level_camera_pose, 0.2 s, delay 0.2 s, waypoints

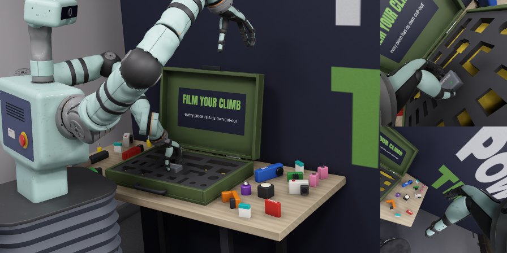R 101 255 1558, 0 100 0, 80 0 61, 81, tips 13 -10 103, 18 89 104, 3 90 105. L -104 723 1951, -2 100 -1, -59 -1 -80, 34, tips 13 -14 105, 18 -61 106, 4 -61 105. Base. Camera 780, -2 29 96, 100 6 0
R525564640500600500580500561081t500500500i500500500m500500500 L474681738498600499441499420034t500500500i500500500m500500500 B500500500

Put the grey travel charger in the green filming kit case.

L474681738498600499441498419036t500501500i500499500m500499500
